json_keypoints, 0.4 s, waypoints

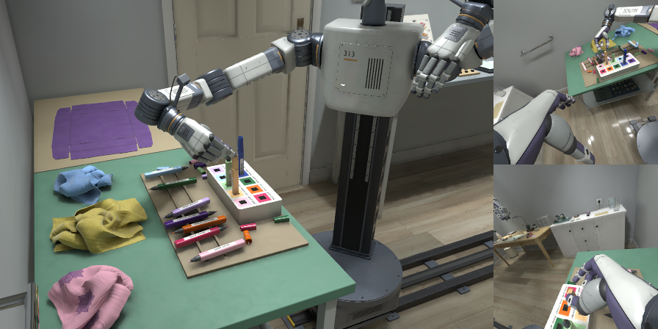R 612 -223 987, -58 56 -60, 69 73 2, 13, tips 15 27 124, 15 66 126, 7 43 74, -10 41 65, -22 39 59. L 411 212 1163, -19 -9 -98, -87 47 12, 96, tips 15 12 123, 21 -106 124, 4 -106 125, -13 -107 122, -28 -104 102. Base. Camera 1511 245 1456, -81 -38 -45, -42 91 0
{"right": {"points": [681.4, -289.9, 1058.4, 601.0, -234.7, 986.5, 623.4, -211.0, 987.0], "thumb": [14.7, 27.3, 124.0], "index": [15.2, 66.5, 125.6], "middle": [6.6, 43.4, 73.9], "ring": [-9.8, 40.5, 65.4], "little": [-21.9, 39.0, 59.3]}, "left": {"points": [434.1, 222.9, 1279.9, 360.8, 239.3, 1169.8, 462.1, 184.7, 1155.3], "thumb": [15.0, 12.0, 123.1], "index": [21.1, -105.6, 124.2], "middle": [4.0, -106.2, 125.3], "ring": [-12.5, -106.9, 121.5], "little": [-28.1, -104.4, 102.2]}, "base": [0.0, 0.0, 0.000]}

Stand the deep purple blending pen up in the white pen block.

{"right": {"points": [682.4, -279.4, 1051.0, 631.5, -253.4, 944.2, 652.8, -228.7, 945.1], "thumb": [14.8, 27.3, 124.0], "index": [14.5, 67.2, 125.8], "middle": [6.5, 43.6, 73.2], "ring": [-9.8, 40.5, 66.0], "little": [-21.7, 39.0, 59.3]}, "left": {"points": [434.3, 222.9, 1279.7, 361.1, 239.3, 1169.6, 462.4, 184.8, 1155.1]}, "base": [0.0, 0.1, 0.000]}
